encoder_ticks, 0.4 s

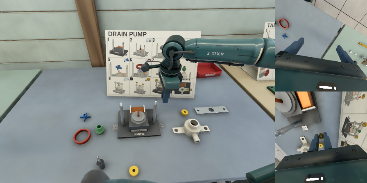R joints 96 51 -100 105 -87 84 -25, 452 -232 881, 0 0 -100, 98 -21 0, 17. L joints 106 71 -86 108 101 -106 39, 402 348 1014, 0 0 -100, 0 100 0, 110. Torso joints 324. Base. Head -16 42. Camera 110 -23 1259, 72 -20 -67, -27 -96 0
3144,2633,910,3243,1055,3006,1765,17,3252,2851,1071,3277,3200,839,2496,110,324,0,0,2048,1869,2523

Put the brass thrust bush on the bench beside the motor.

3065,2651,881,3194,992,2928,1708,0,3252,2851,1071,3277,3200,839,2496,110,324,0,0,2048,1870,2523
